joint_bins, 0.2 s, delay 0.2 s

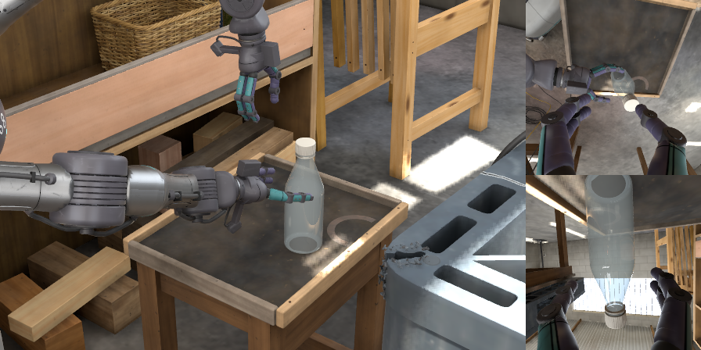R joints 78 -11 60 50 -10 27 -152, 491 139 604, 78 55 -30, -58 81 -3, 76, tips 0 -44 96, 8 43 97, -8 43 97. L joints 129 4 16 62 -19 -63 -115, 456 152 731, 13 1 -99, 63 77 9, 45, tips 0 29 96, 8 -28 97, -8 -28 97. Torso joints 40. Camera 384 -978 1261, 6 87 -49, 100 -7 0

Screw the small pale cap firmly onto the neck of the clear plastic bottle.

141 140 124 163 132 147 130 231 128 128 128 128 128 128 128 128 128 129 128 128 126 128 126 128 141 128 128 128 128 128 128 128 128 128 125
